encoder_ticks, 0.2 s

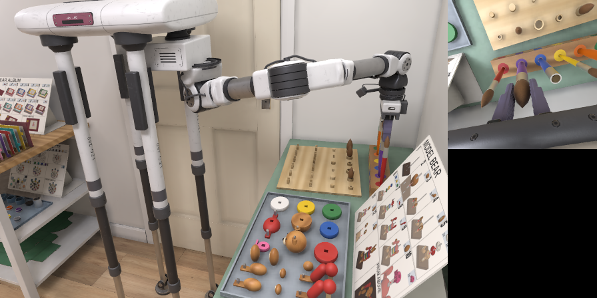R joints 35 105 -94 86 -75 87 -129, 803 90 186, 1 1 -100, 1 100 1, 25. Torso joints 643. Base. Camera 686 -1002 615, -33 85 -41, 94 33 -6
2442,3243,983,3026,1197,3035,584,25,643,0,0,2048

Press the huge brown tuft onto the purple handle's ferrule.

2441,3242,983,3022,1201,3039,581,39,643,0,0,2048
